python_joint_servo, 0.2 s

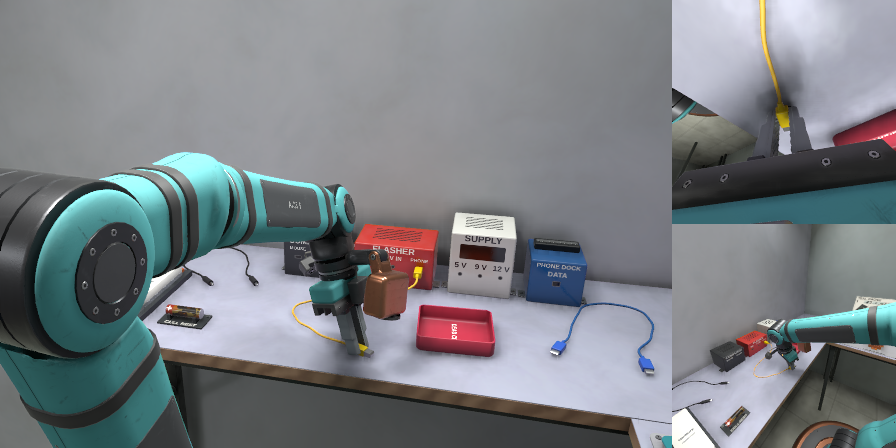R joints -7 -20 130 -18 76 111, 416 -25 15, -5 -30 -95, 99 -17 0, 14. Camera -344 -370 543, 83 42 -36, 45 -89 0
arm.servo_j([-0.114, -0.354, 2.273, -0.306, 1.322, 1.942])
arm.gripper.move(0.014)

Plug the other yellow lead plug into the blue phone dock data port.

arm.servo_j([-0.113, -0.358, 2.253, -0.304, 1.346, 1.934])
arm.gripper.move(0.000)
